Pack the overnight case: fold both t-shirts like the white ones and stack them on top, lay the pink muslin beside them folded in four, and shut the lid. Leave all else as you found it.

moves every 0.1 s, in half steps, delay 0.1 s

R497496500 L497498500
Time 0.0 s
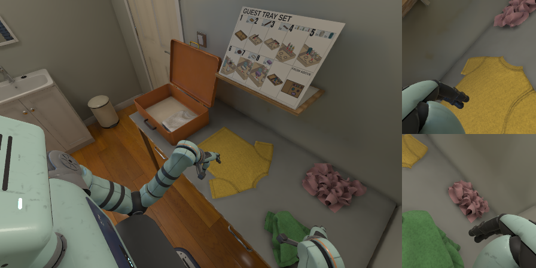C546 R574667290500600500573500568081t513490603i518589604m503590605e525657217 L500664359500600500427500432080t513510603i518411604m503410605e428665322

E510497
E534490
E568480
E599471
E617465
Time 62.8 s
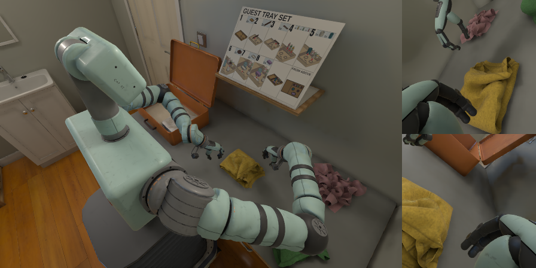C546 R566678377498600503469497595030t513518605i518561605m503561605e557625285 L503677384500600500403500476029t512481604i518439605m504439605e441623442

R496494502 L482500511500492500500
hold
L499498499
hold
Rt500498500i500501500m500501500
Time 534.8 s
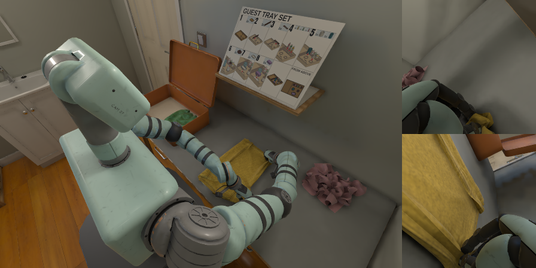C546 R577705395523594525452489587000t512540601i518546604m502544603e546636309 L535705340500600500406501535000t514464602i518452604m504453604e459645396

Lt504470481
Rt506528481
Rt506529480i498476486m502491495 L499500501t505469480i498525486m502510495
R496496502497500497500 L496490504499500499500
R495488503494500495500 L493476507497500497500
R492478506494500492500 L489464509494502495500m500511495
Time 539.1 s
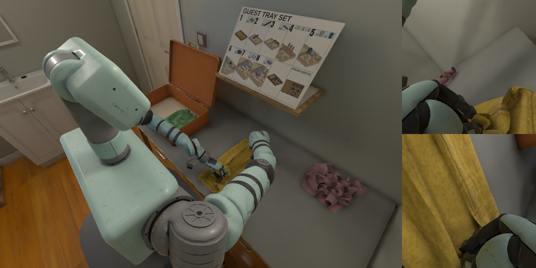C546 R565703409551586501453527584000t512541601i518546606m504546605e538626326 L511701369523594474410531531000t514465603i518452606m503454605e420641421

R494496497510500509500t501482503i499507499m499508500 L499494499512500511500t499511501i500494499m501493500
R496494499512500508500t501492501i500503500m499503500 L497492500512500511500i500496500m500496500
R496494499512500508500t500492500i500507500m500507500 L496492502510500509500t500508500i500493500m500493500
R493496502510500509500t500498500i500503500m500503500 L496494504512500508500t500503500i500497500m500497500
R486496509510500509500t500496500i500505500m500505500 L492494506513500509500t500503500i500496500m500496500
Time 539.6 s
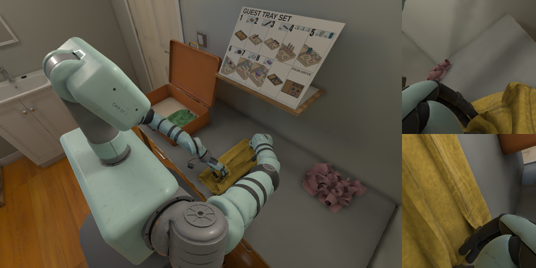C546 R564702410544589510452514586017t513524604i518554605m503553605e540628323 L510700370514598484408519534018t513477604i518446605m504446605e423640422

R480494517512500511500t500498500i500502500 L486494512513500512500t500503500i500497500m500497500
R480494520512502511500t500497500i500503500m500503500 L480494520512498511500
R481494515512504511500i500502500m500502500 L476492524510496509500i500498500m500498500
R488492505508506509500t500498500i500502500m500502500 L474490525507492507500
R493486496503506511500t500498500i500502500 L477486522503488505500t500501500i500499500e481486512
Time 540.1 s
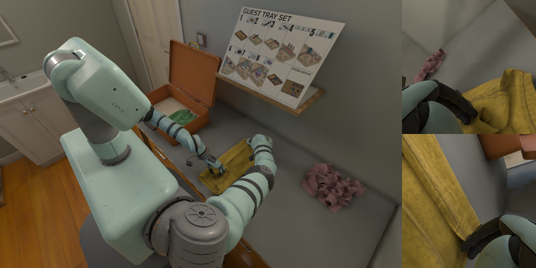C546 R559702415535592519453500588024t512521604i518558605m503558605e537630324 L505699376505600495406507533025t513479604i518442605m504442605e421636425

R495478490502508510500i500501500 L479482524502486504500e479486511
R498476485502508510500i500501500m500501500e537484477 L480478522503486503500t500501500i500499500m500499500e475488510
R496470478502508510500e542478471 L480476522503486503500e476486508
R497466473502508510500t500499500i500501500e545478465 L480472522503488503500t500501500i500499500
R500460467502508510500e546474461 L480468522503488503500
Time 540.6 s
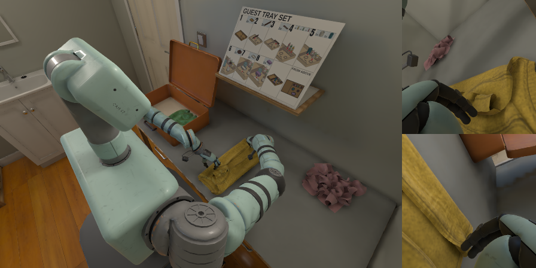C546 R558698412529594518459495591027t512520604i518559605m503559605e545627319 L500695382503600497402504521027t512480604i518441605m504441605e415633427

R502458459502508510500i500501500m500501500 L480466522501486501500t500501500i500499500m500499500
R506452452501508511500 L483462522501486501500
R510450447501508511500t500499500 L481462521503488503500t500501500
R510458453500506508500 L485468516503490503500
R508468464500504506500 L491476510501492501500
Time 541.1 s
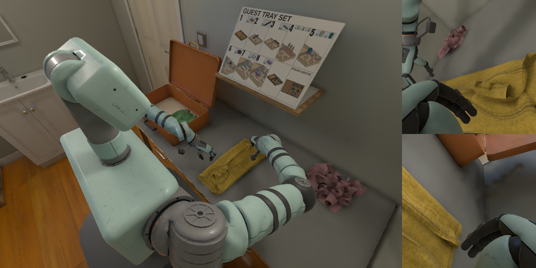C546 R560686402521596517467490594029t512519604i518560605m503560605e558619305 L494686389501600499400501510029t512481604i518440605m504440605e409627430

R503482481 L496486504
hold
hold
hold
hold
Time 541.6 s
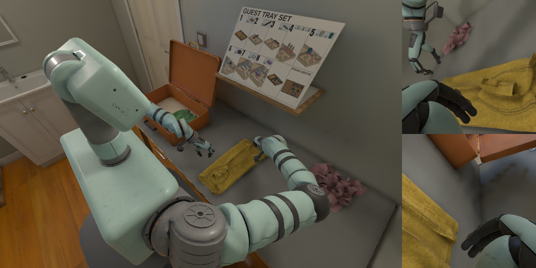C546 R561683397519597517469489595030t512518604i518560605m503560605e561617300 L493683391501600500400501506029t512482604i518440605m504440605e408626431

R502494477499506501500 L493494505500496500500
R503490455499512504500 L488494511500492500500
R504488436498516509500 L482492517500488500500
R506488422496520510500 L478492521500484503500
R508486416495524512500 L477492522500482503500
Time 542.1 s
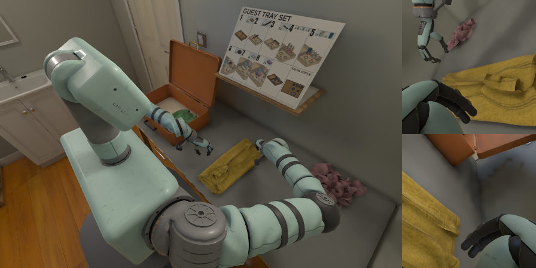C546 R562681389517597514477490597030t512518604i518560605m503560605e564616292 L491682393501600500400501501029t512482604i518440605m504440605e405625431

R507486415495524512500 L477492522500482500500
R507486415495522512500 L476492524500484500500
R507488417495522512500 L477490525500484500500
R505490435496518510500 L481492518500486500500
R503492457497512506500 L486494512501492501500
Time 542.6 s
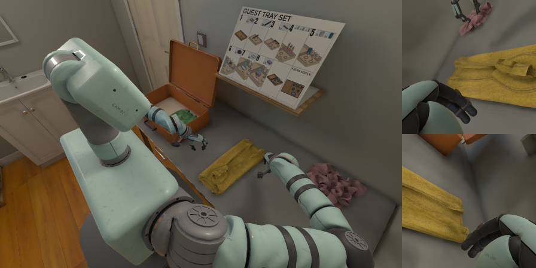C546 R564678366509599508500492600030t512518604i518560605m503560605e567613270 L485680400500600499401500484029t512482604i518440605m504440605e397621431

R500494479 L493498507501496501500
L499498501
hold
hold
hold
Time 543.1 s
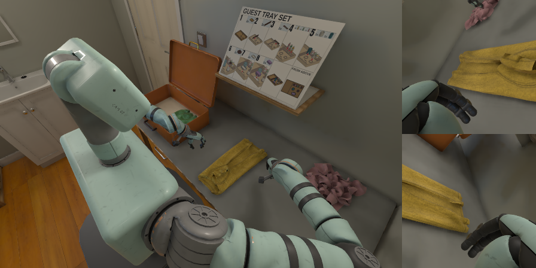C546 R564677360507600506505494600030t512518604i518560605m503560605e567612265 L483680402499600500402499480029t512482604i518440605m504440605e396621431

hold
R486500498499506504500 L493498502
R470506500499510510500t501501500 L489498506500498500500
R455512502501514514500i500499500m500499500 L485498511500496500500
R445516504502516515500t501500500i500501500m500501500 L481498512501496499500
